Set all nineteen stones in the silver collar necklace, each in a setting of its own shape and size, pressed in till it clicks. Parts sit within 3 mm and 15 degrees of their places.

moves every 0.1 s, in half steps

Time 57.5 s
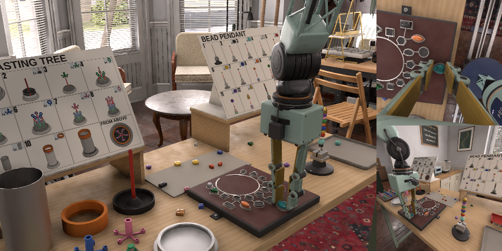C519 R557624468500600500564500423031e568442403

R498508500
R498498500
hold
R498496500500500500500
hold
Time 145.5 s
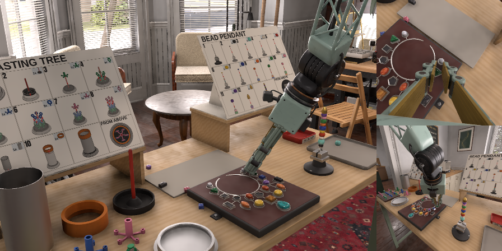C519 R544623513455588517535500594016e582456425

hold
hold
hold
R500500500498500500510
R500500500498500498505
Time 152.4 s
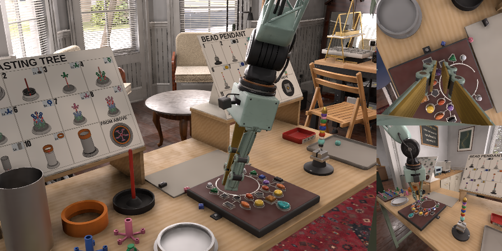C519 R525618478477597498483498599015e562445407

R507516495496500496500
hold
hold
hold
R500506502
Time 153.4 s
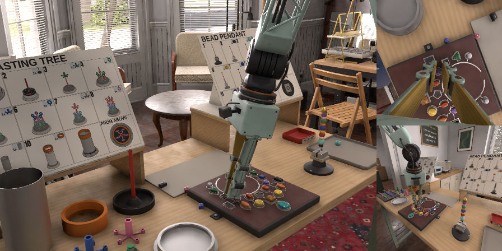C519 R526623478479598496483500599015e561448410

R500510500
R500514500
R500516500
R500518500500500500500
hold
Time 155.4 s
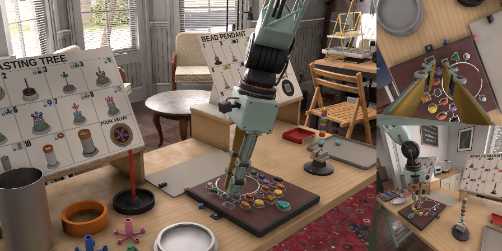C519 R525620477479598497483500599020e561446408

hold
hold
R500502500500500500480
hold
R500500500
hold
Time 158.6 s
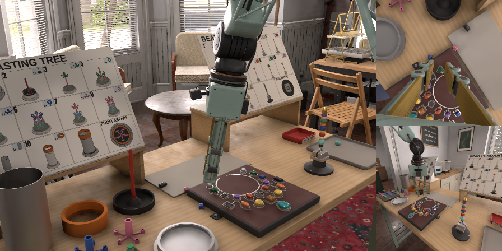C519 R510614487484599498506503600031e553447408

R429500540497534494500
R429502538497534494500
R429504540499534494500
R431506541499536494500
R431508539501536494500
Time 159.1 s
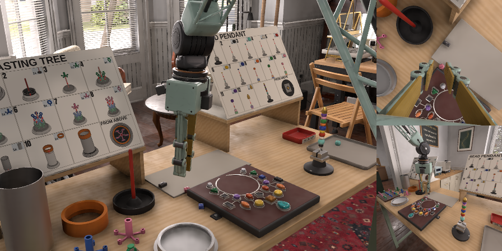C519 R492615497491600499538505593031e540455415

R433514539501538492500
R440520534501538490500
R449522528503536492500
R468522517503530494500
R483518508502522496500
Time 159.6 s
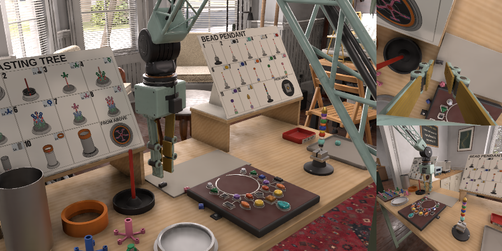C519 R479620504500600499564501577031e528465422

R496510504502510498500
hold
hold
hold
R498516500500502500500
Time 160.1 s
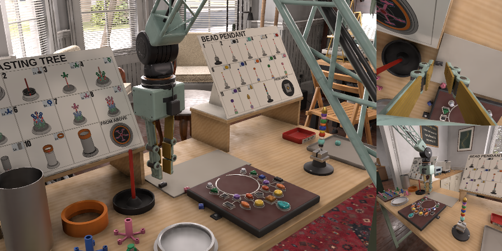C519 R479620504500600500566500575031e527466422

R498528500500504500500
R498538502500504500500
R500532500
R500524500
R500514500
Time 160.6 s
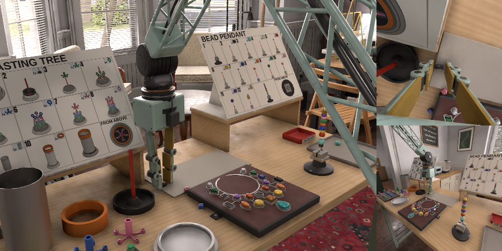C519 R478628504500600500568500573031e525469425

hold
hold
hold
R500500500500500500483
hold
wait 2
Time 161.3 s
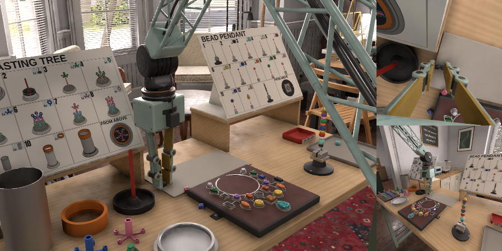C519 R478629504500600500568500573023e524469426

hold
hold
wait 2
R500488500
R502474498500498500500
R518452484500488500500
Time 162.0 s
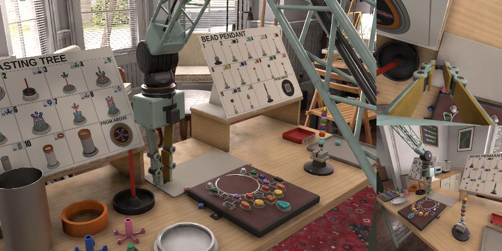C519 R479625504500600500567500574022e525468424

R538442470500472500500
R559446454498454500500
R571462446498440500500
R577480440496434498500
R580486436496434498500
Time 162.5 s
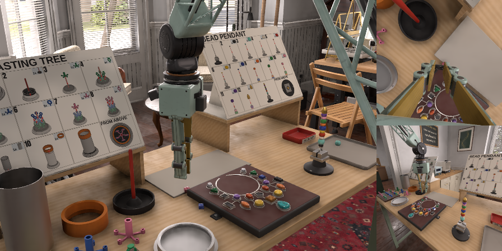C519 R495615491498600502525499597022e537454412

R579494438496434496500
R580498436498432496500
R580506436498432496500
R579512440496434498500
R568520447496434498500
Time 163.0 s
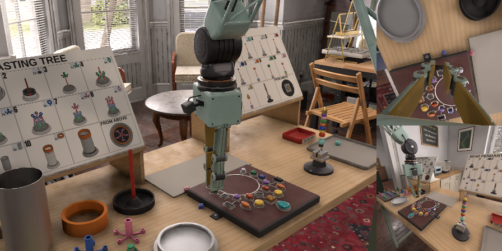C519 R515616475498600501465499594022e548445401

R557526454496436496500
R538524470498450496500
R520522486498466498500
R507514495498484498500
hold
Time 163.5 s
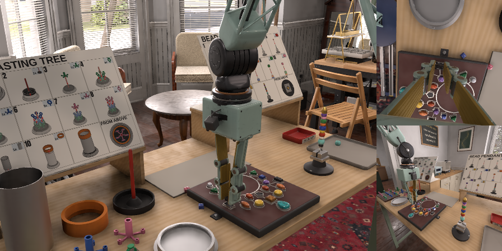C519 R522621469500600500436500577022e551444401

hold
hold
R500506502
R500512502
R500514502
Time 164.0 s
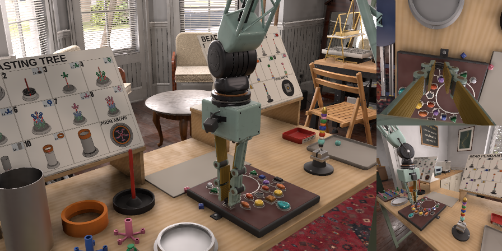C519 R522622470500600500437500577022e551445402

R500512502
R502510500
R502510500
R502510500
R500514500
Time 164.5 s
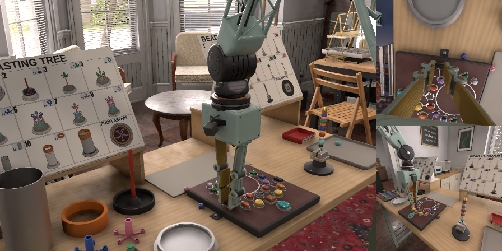C519 R522624470500600500437500577022e550446404

R500516500
R500520500
hold
R500518500
R500510500
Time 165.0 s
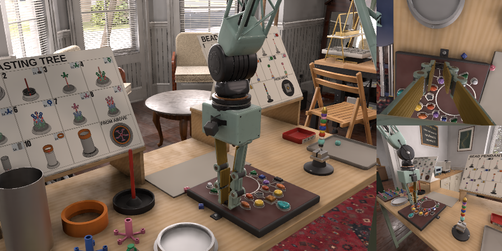C519 R522624470500600500437500577022e550446404

R500502500
R500500500
hold
hold
R502500500500498500510
R500500500500498500505
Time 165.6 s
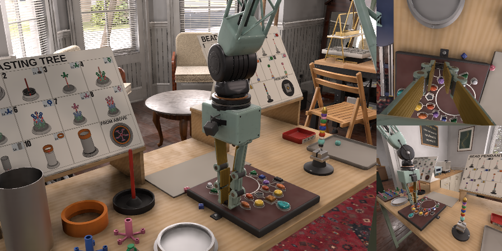C519 R522624470500600500436500577022e550446404

R500500500500500500500
R500500500
R500492500
R500480500
R500478500
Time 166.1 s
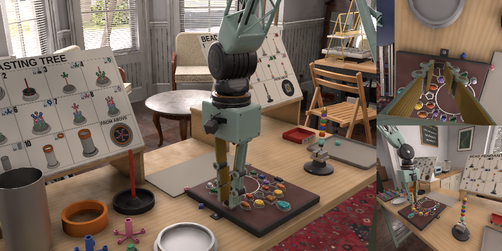C519 R522622470500600500436500577027e551445402

R500488500
hold
R500500500500500500473
hold
hold
hold
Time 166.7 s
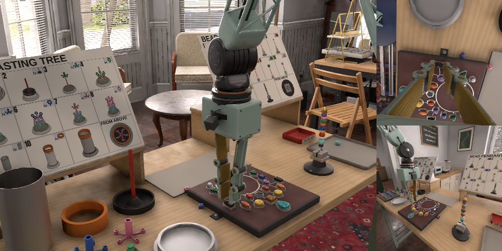C519 R522621470500600500436500577018e551444401

hold
hold
hold
R500506500
R500512500
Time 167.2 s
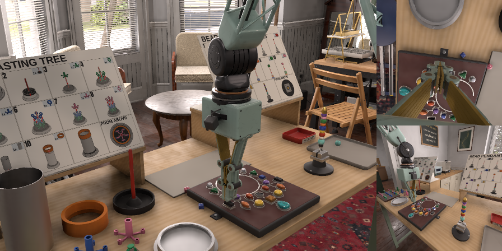C519 R522621470500600500436500577000e551444401

R500514500
R500510500
R500508500
R500512500
R500516500
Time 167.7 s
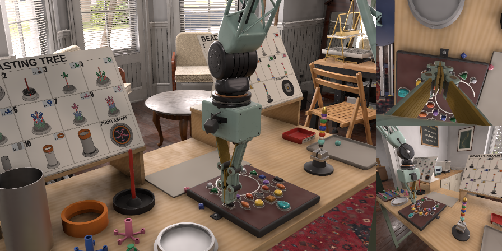C519 R522623470500600500436500577000e550445403

R502518500
hold
R500516500
R500506500
R500498500
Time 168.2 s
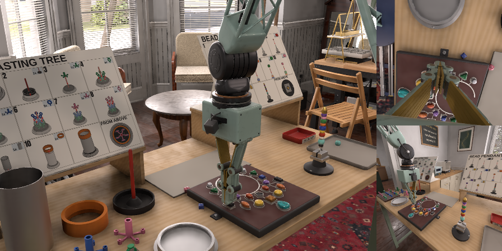C519 R522623470500600500436500577000e550445403

R502496500
hold
hold
hold
R500486500502500500528
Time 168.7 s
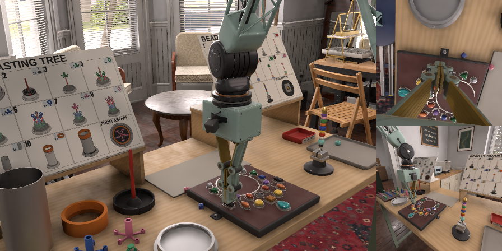C519 R523622470500600500436500577000e551445402

R494474501504500502500
R463468510504496504500
R429478524499490508500
R414500529491488509500
R425520524485490512500
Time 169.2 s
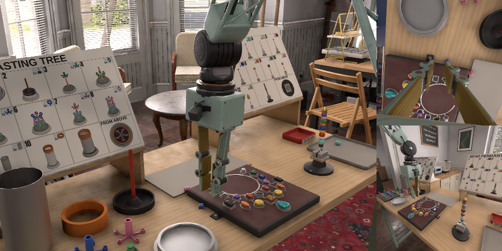C519 R509618474495600498432498573028e548445402

R450530517485494512500
R475528509487498511500
R492516503
hold
hold
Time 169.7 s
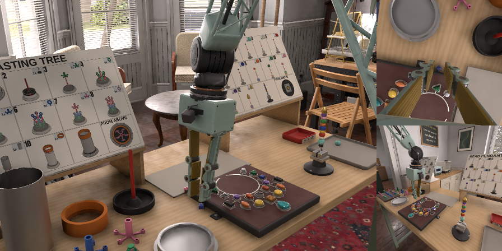C519 R504622476490599490431500572028e545451411

hold
hold
hold
R498516498
R496530496
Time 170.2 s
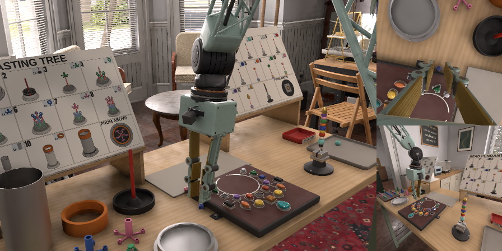C519 R504624475490599491431500572028e545452411

R496540496
R496534496
R498524498500500500500
R498512500
hold
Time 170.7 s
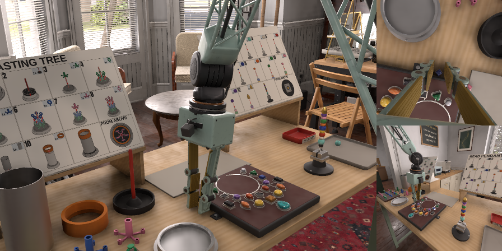C519 R503630475490599490431500572028e542455415

R500502500
R500502500500500500490
R500502500500500500490
R500502500500500500490
hold
R500502500500500500492
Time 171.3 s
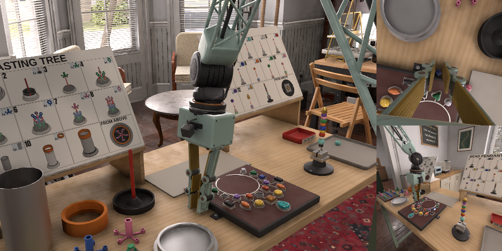C519 R503631475490599490431500572019e542455415

hold
hold
hold
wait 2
R502490502502500500500
R498474500504500502500
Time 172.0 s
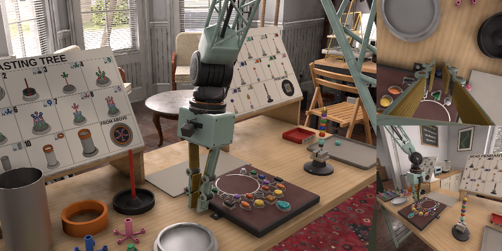C519 R503629475490599491431499572018e542455415

R479448490506498505500
R456438477508496503500
R449480472502496500500
R452536477494500497500
R469560488490502497500
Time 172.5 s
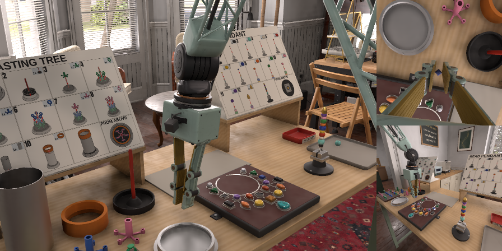C519 R494624470490599494430497571018e539451408

R487542492492502499500
R498520500498502502500
R500514500500502502510
R502504500500502500508
R500502500500500500500
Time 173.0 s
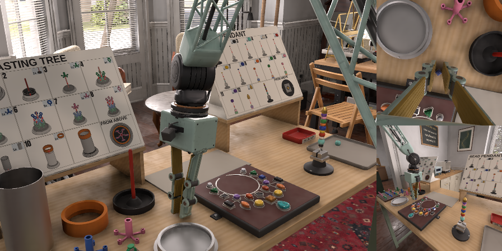C519 R492631469490599490431500572021e536455413

hold
R500502500
hold
hold
R502490502502500502500
R502478502504502502500
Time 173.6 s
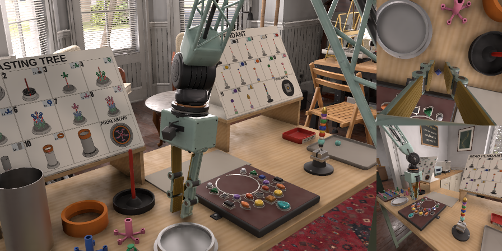C519 R492629470489599491431499572026e536454412

R502478500502508500500
R500492500500514496496
R500498502499524494500
R500492500501532492500
R500488500501536492500
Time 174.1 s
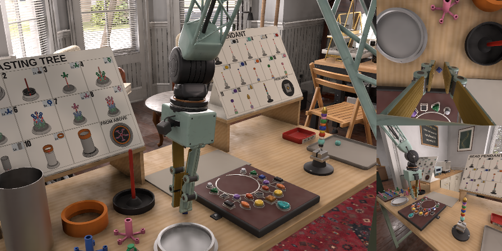C519 R493626470492599494446501584022e537452409

R500484500503536492500
R500482502503536492500
R500482502503536494500
R502484504503536494500
R501486506503536494500
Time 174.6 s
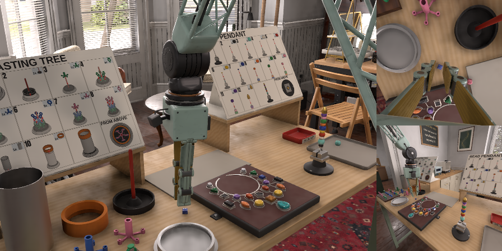C519 R493622470496600498477501597022e537450405

R499492506503536494500
R499502506503534494500
R500506504503526494500
R500504502500518496500
R500502500500508498500
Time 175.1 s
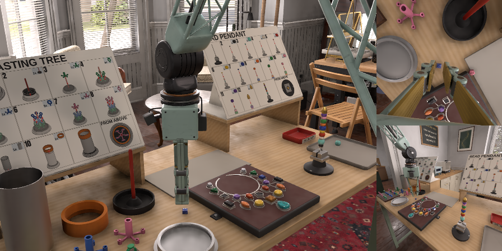C519 R493622472500600500501500600022e535450404

hold
hold
hold
R500514500
R502526500
R502536500
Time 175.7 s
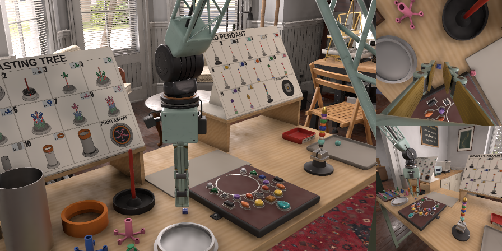C519 R493625472500600500501500600022e534451405

R502532500
R500524500
R500512500
R500504498
R500502500500500500485
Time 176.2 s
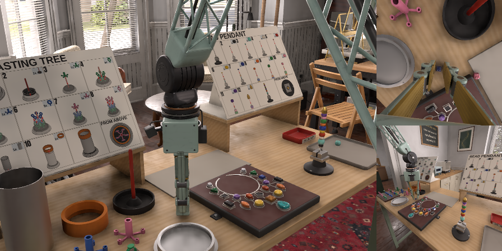C519 R493630471500600500501500600022e532454408

hold
hold
hold
hold
hold
R500498500500500500494
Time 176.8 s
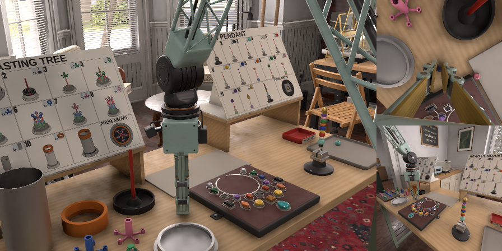C519 R493630471500600500501500600012e532454408

R500488500
R502474500500502500500
R514454504500512500500
R527440511500526500500
R548444519500542500500
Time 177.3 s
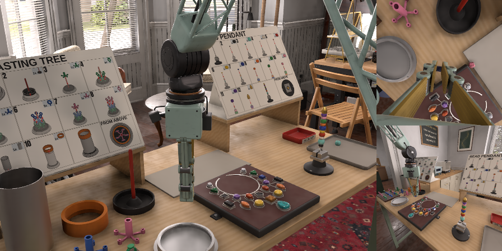C519 R497620473499600501514500599012e537450404

R565462527498554498500
R579482531498560498500
R581496531498562498500
R573510528500562498500
R560520525500558496500
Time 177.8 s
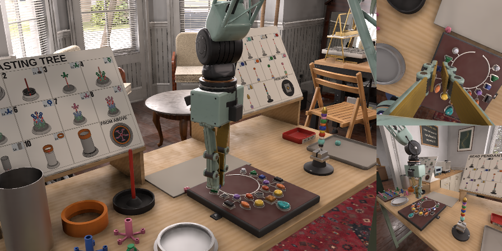C519 R516617480498600499563502577012e548447405

R537522514502546496500
R517520506502530496500
R506512501502514496500
hold
hold
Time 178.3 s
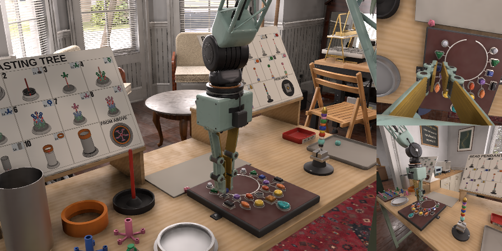C519 R520621482500600500577500564012e549448408

R498500500500500500500
R498502500
R498508502
R498512502
R498514502
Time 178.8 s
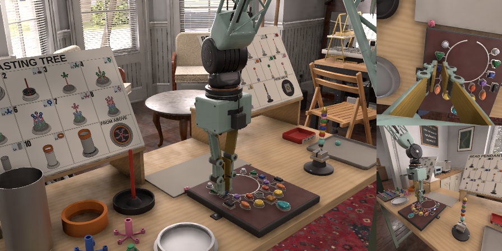C519 R519622482500600500577500564012e549449409

R498512500
R500510500
R500510500
R500510500
R500514502
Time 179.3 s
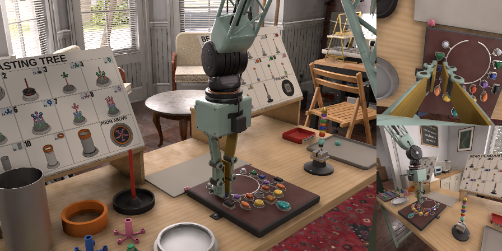C519 R519624482501600500577500564012e548450410

R500518502
R498520500
hold
R498516500
R500508502
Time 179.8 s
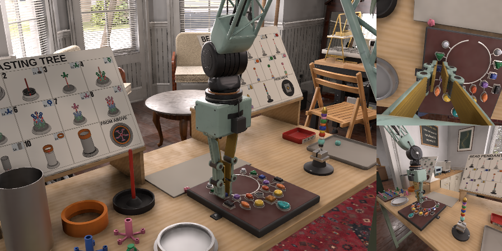C519 R520624482500600500577500564012e548450411

R498500500
R498498500
hold
hold
R500500500
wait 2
